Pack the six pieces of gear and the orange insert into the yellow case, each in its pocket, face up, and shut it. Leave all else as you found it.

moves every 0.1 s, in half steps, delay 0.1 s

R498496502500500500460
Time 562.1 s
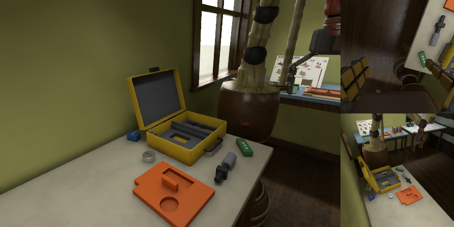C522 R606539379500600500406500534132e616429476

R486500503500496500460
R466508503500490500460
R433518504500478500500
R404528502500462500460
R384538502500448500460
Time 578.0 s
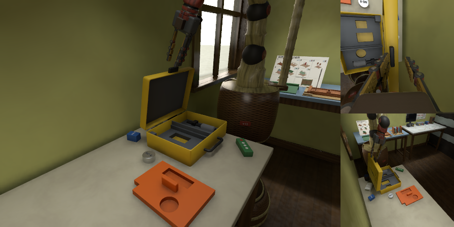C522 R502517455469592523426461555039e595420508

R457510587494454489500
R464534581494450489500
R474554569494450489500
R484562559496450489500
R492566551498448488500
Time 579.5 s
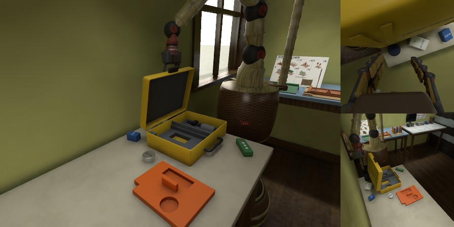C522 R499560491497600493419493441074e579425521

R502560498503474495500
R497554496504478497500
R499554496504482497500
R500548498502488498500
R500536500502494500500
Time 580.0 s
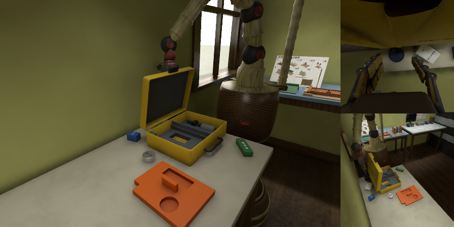C522 R499576491504600496434499424074e567433516

R502518502
hold
hold
hold
hold
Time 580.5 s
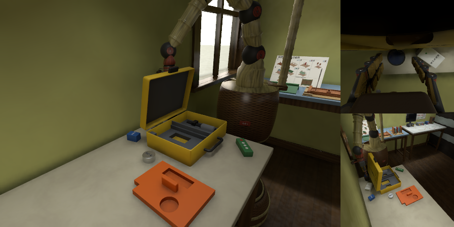C522 R499582490504600497437500423074e564436515

R501514504
R502530508
R504546507
R503546504498498500491
R505538503
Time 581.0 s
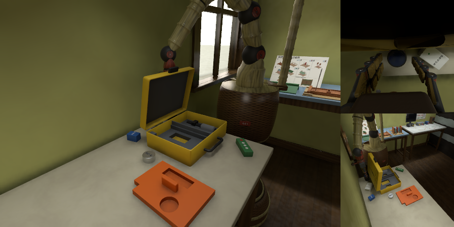C522 R499587491504600497437500423074e560439514

R502524502500500502500
R502510502
hold
hold
R502496502500500500479
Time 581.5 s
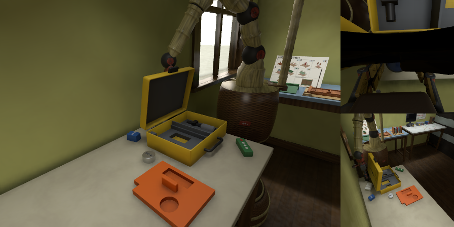C522 R499594491504600497437500422067e557442513

hold
hold
hold
hold
hold
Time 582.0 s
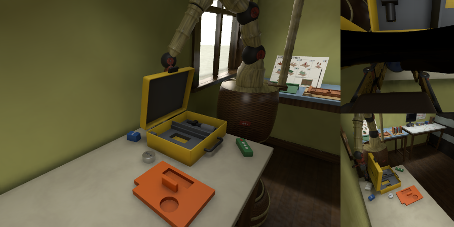C522 R499594492504600497437500422054e557442513

hold
hold
R497486505503500504500
R493474508506500507500
R491460508506500507500
R495448507503500505500
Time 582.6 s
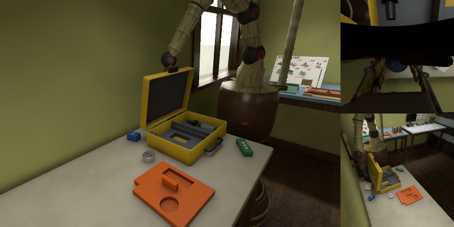C522 R498592492502600499437500422054e558441513

R499426506503504504500
R503404504500508502500
R506386501500512500500
R508378500500514498500
R508376500500516498500
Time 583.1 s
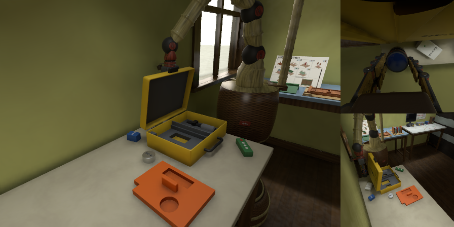C522 R498573493499600500433499426054e570431517

R508374498500518498500
R510374498500522498500
R511376496500522498500
R515376493500524498500
R516374488498524498500
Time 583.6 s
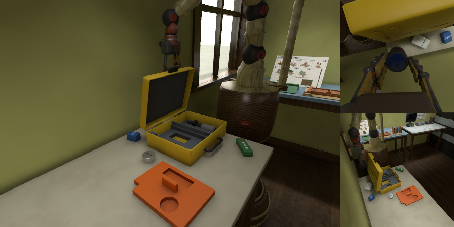C522 R500543493500600500422500438054e586421522

R521376483498526498500
R528380476498526498500
R539390463500526498500
R549402449500528498500
R563434432498528498500
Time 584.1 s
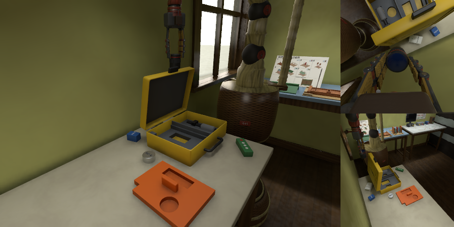C522 R505514487500600499410499457054e599416525

R575466419498528498500
R582504415498528498500
R581528420498528498500
R575558431497528496500e508498488
R566576445495528497500e499500486
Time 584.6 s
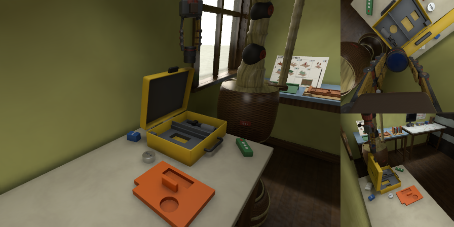C522 R523508468499600498402499480054e608414525

R549596463496526499500e488504482
R536608476498526498500e479510476
R523616485498526498500e467516468
R514618489498526498500e460518464
R506618489498524500500e452522457
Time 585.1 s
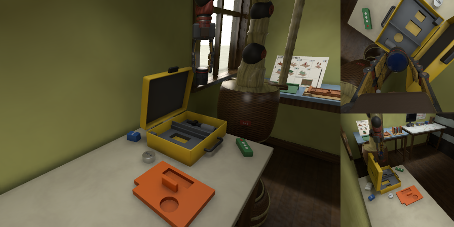C522 R534533458500600497400500503054e605415520

R501616487498522500500e445528450
R496616480498520500500e437534442
R491614475498520500500e434542436
R488608472498518502500e434546436
R490598473498514502500e440546439
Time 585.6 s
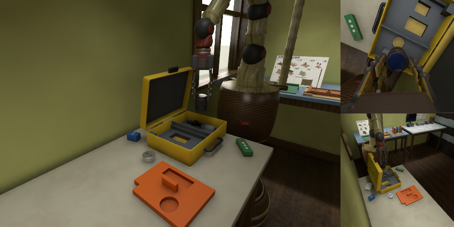C522 R533563453500600496403501523054e591423507

R494578483498510502500e451540451
R498558490498508500500e461532461
R499544496
R502536500498502500500
R502520500
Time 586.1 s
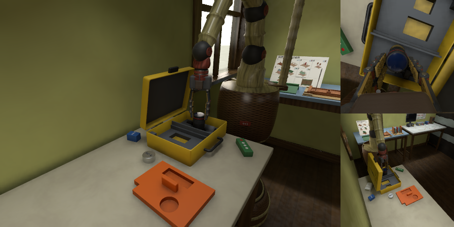C522 R531582449499600496405500531054e580431496

hold
R502496500500500500490
hold
R502496502
hold
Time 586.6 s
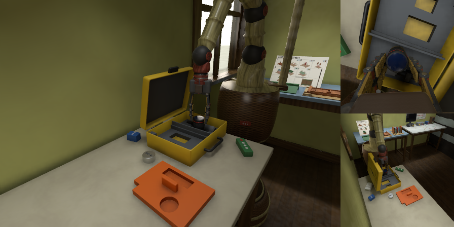C522 R531586449499600495405500531054e579433495

hold
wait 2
R502498502
R502502502
R502506502
R502506502
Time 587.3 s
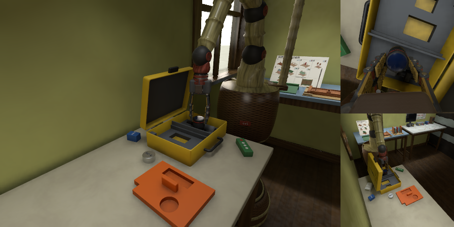C522 R531586449499600495405500531054e578433495

R502506502
R502506502
R502508502
R502508502
R502508502
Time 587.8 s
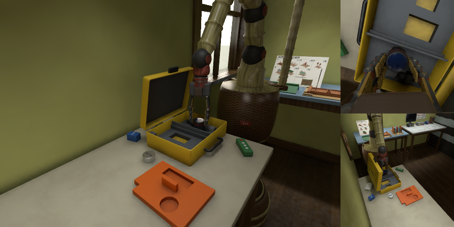C522 R531589449499600495405500531054e577435493

R502506502
R502506502
R502506500
R502504500
R502500502
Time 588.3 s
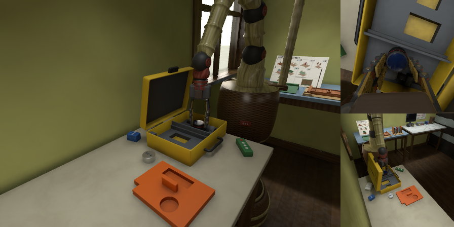C522 R531592449499600495405501531054e576437492

hold
hold
hold
R502496500500500500510
hold
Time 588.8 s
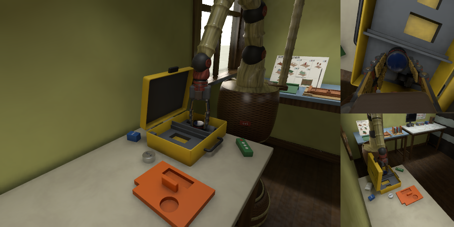C522 R531593449499600495405500531054e575437492

hold
hold
hold
hold
hold
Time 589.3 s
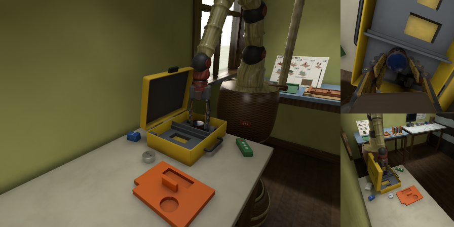C522 R531592448499600495405500531061e575437492

hold
R502496502
R502482502
R502462502
R502436502
R504418501
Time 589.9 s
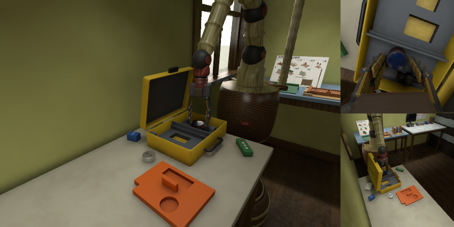C522 R531588448499600495405500531064e577435493

R504400499
R504390499
R506384501
R506384501500500500504
R505384503
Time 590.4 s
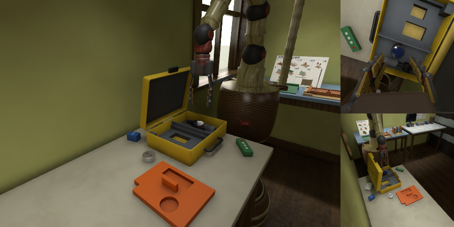C522 R532562448498600495405500531064e589424504

R501384506502502500500
R496382511502508498500
R492386518504514497500
R480392531504518497500
R464402542504520497500
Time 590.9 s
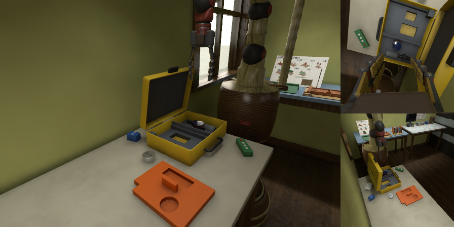C522 R531534451498600496407500538068e601417515

R443420551504522497500
R424438555505524497500
R406454550506526499500
R399470544506528499500
R394486539506528499500
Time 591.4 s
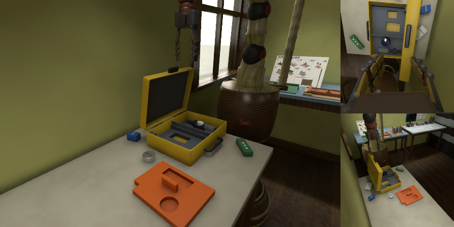C522 R514517463500600498417501556068e598416518

R393502535505528497500
R398524530504530497500
R405546524504530499500
R422570518504530499500
R439586513504530499500
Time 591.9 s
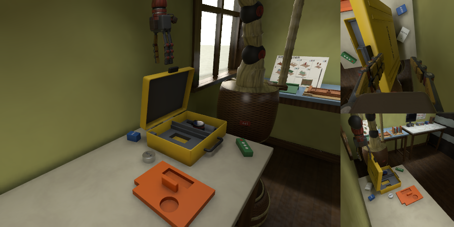C522 R487522470503600502434501575068e578423513

R457600509504530499500
R464606505504528499500
R470608502502528498500
R469608500502528498500
R471610500502526500500
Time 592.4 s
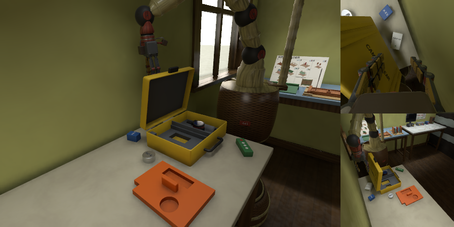C522 R476548471507600503455501589068e561435508

R475610497502522500500
R480600494500520500500
R485588495500516500500
R489574498500512500500
R494564499500510500500
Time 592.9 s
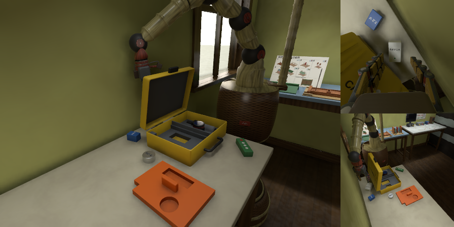C522 R470573470510599503471500596068e547449503

R498560498498508500500
R500558500500506500500
R500550500
R500538500
R504522501498500502500
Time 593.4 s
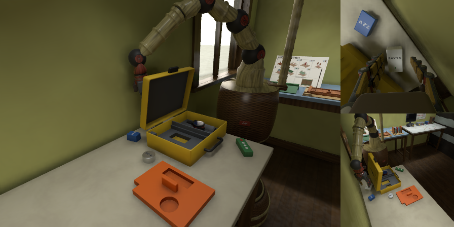C522 R468588469511599503476500597068e540458501

hold
hold
hold
hold
R505510497
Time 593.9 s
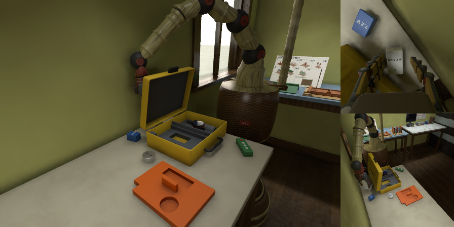C522 R469591470510599502476500597068e540459500

R511524494
R511536496
R507538496
R504532499
R502520502
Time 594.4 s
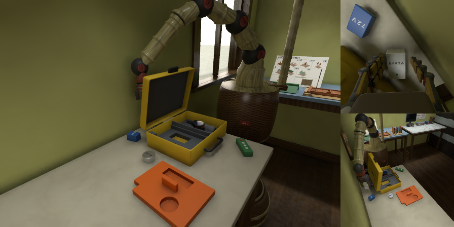C522 R470598468510599502476500597068e538462499

R502506502
hold
hold
R502496502500500500474
hold
hold
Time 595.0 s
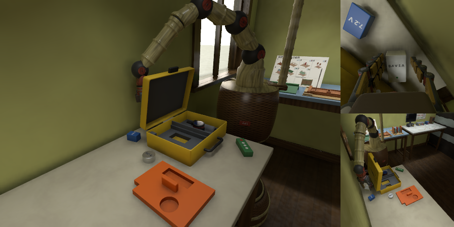C522 R470601468510599502476500597068e537464498

hold
hold
hold
hold
hold
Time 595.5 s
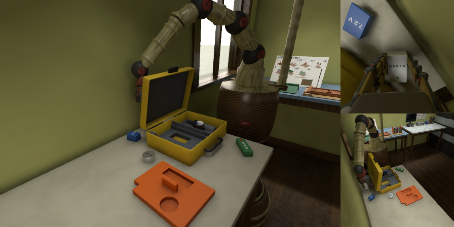C522 R470601468510599502476500597051e537464498

hold
hold
hold
hold
R502484502500492500500
R500468502500484500500
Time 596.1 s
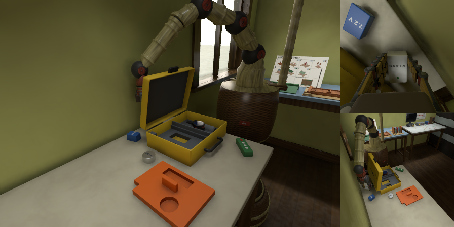C522 R470601468510599502476500597051e537464498

R498446502500474500500
R499432504500470500500
R498424502500470500500
R498424502500476500500
R496410501500480500500
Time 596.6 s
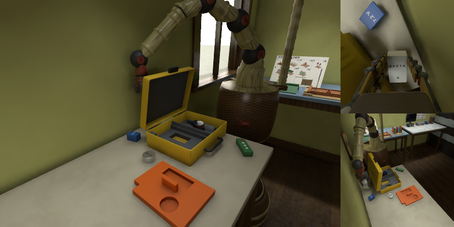C522 R469587469509599504455500589051e541458500

R494394501500482500500
R494380499500480500500
R498380498500478498500
R499378494502476500500
R501380494502474500500
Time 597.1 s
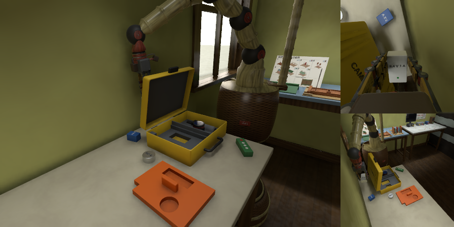C522 R468560469508599506439501579051e548447502

R508382488500470500500
R515382483500470498500
R525386474500468500500
R536392466500466500500
R548400457500464500500
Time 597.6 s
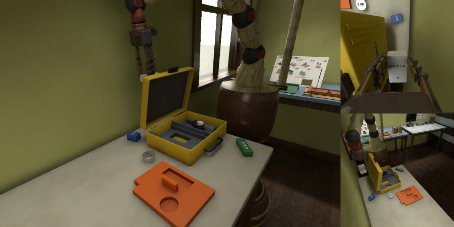C522 R471532464506600508420500560051e557438503

R559410451502464498500
R568420445502462500500
R575430439500462500500
R581442438500462498500
R587452437500460498500
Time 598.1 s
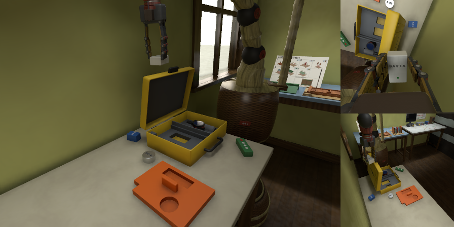C522 R486512450503599510405499531051e570430501

R591466436500460498500
R595482435500460498500
R594510440500460498500
R589536447500460500500
R579564459500460498500
